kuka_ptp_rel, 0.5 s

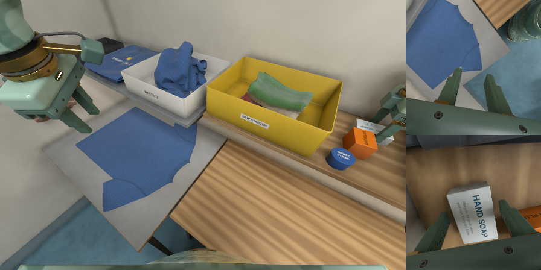R joints 105 71 -108 75 -117 104 90, 442 -538 471, 0 1 -100, -87 50 0, 78. L joints 126 59 -98 131 -111 112 -56, 340 234 607, 21 1 -98, -98 0 -21, 36. Torso joints 539. Base. Head 0 48. Camera 98 0 826, 67 0 -74, 0 -100 0

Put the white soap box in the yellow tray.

R: PTP_REL {A1 -0.58, A2 -0.16, A3 0.06, A4 -0.24, A5 0.35, A6 -0.65, A7 0.23}
R: GRIP(75.1)
